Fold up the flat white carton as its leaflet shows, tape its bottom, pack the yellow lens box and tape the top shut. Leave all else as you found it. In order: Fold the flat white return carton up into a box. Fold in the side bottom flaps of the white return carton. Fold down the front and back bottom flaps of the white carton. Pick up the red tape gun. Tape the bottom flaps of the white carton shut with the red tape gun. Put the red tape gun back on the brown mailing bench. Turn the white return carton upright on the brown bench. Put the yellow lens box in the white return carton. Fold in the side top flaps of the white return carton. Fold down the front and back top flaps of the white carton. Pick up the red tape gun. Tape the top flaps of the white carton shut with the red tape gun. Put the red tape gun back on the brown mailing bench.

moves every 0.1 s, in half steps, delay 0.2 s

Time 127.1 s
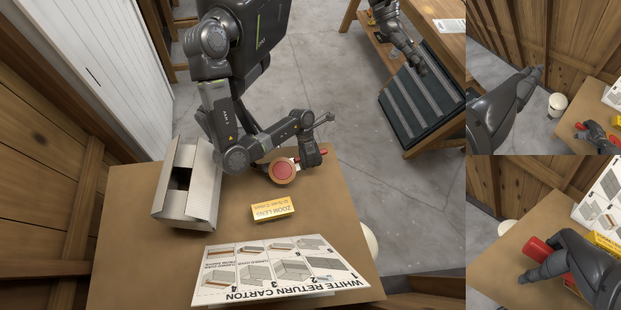C563 R575711348522597504521500402028t540490622i520543619m506523595r492525597l473559609e492656329 L611627387473581448411500546030t555396575i527357596m505347602r482355597l460377585e624602498

Rt503499499r499495490
Rt503501499
Rt503505500i500497497m499503499r501502498l500498500
Rt503506500i499495496r501502499
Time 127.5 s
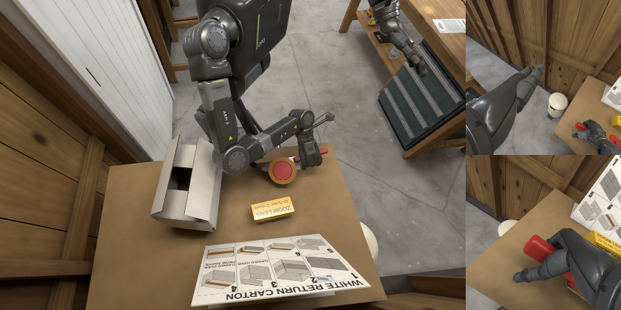C563 R575711348522597504521499402028t548489620i520543619m507521589r491520589l473559609e492656329 L611627386473581448411500546030t555396575i527357596m505347602r482355597l460377585e624602498

Rt503504499i499495496
Rt503501499i499495496r500500498
Rt503499498i500496496m500502499r500501498
Rt503495498
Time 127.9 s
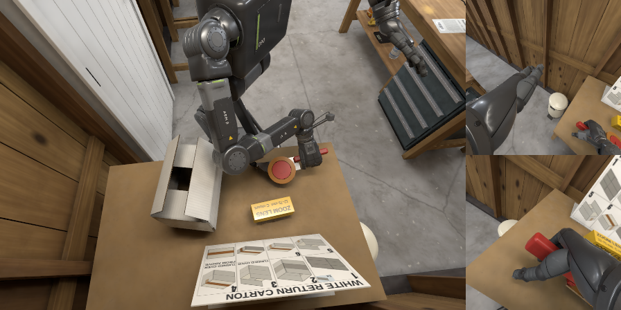C563 R575711348522597504521500402021t553495619i520538615m506524589r492522588l473557609e492656329 L611627387473581448411500546030t555396575i527357596m505347602r482355597l460377585e624602498

Rt503497499i500498497
Rt503503500i500498497m500502500r500501499
Rt506503499i500498497
Rt508502497i500499496r500501499
